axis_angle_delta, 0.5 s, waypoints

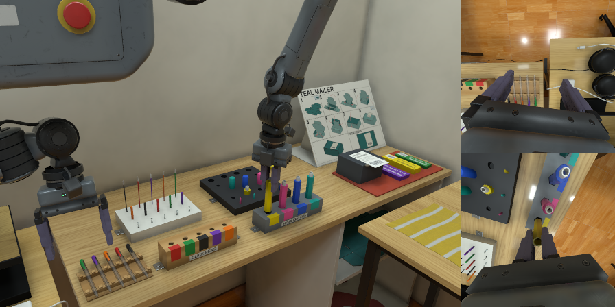R 123 -503 130, -1 0 -100, -78 -63 0, 18. L -11 -13 170, -24 -6 -97, 4 100 -7, 94. Base. Camera -661 -22 624, 83 -38 -40, -41 -91 2

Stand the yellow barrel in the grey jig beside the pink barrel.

right position: 0.0 0.0 -1.2; rotation: -0.34 -0.57 -0.75 0.5; gripper: 1.2
left position: 0.0 0.0 0.1; rotation: 0.30 -0.89 0.36 0.8
base: 0.0 0.0 0.0
